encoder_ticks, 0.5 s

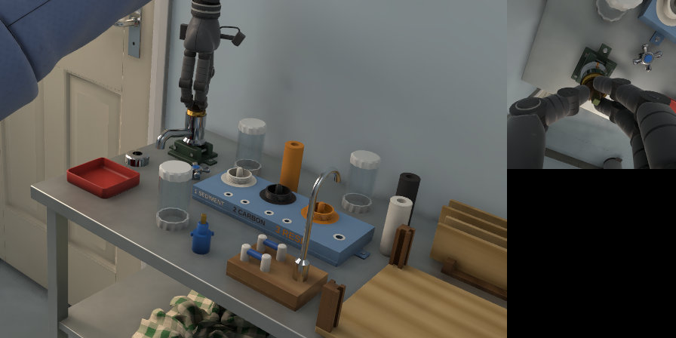R joints 118 7 -123 75 -68 34 -47, 899 20 949, 0 0 -100, -92 -39 0, 3, tips 0 -13 175, 15 11 177, -15 14 177. Torso joints 559. Camera -181 -831 1425, 77 49 -42, 58 -81 11
3385,2128,644,2900,1272,2434,1514,3,0,-13,175,15,11,177,-15,14,177,559

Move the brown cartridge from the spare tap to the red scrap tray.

3411,2126,650,2893,1250,2458,1501,0,0,7,165,15,-5,170,-15,-3,170,559
